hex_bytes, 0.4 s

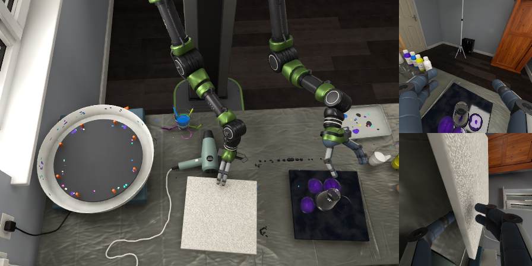R 76 1400 450, -26 42 -87, -12 -91 -40, 34, tips 0 -26 146, 12 25 147, -12 25 147. L 502 1115 406, 40 34 -85, -91 0 -42, 100, tips 0 59 145, 12 -58 147, -12 -58 147. Camera 1469, -1 90 44, 100 1 0

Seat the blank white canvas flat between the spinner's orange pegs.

80681D829800800800BAB80080080080080080080080080080080080080080080035F800800800800800800800800800
